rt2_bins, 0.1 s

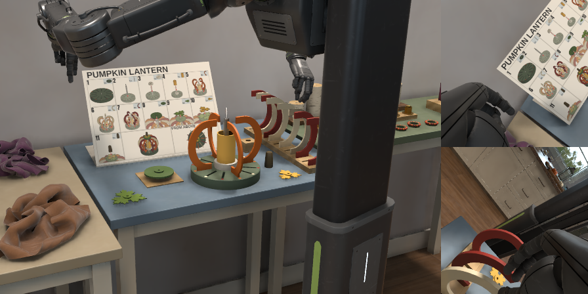R 318 -289 998, 6 20 -98, -96 28 0, 14, tips 13 26 105, 20 52 106, 5 53 105, -8 34 56, -18 33 50. L 573 333 1112, 0 0 -100, -82 57 0, 45, tips 13 0 104, 13 -79 105, 6 -37 62, -8 -34 55, -18 -32 50. Base. Camera -823 1020 1472, 71 -61 -35, -65 -76 1

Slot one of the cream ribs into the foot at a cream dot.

0 128 128 128 128 128 128 211 128 128 128 128 128 128 128 128 128 128 128 128 128 128 128 128 128 128 128 128 128 111 128 128 128 128 128 128 128 128 128 128 128 128 128 128 128 128 128 128
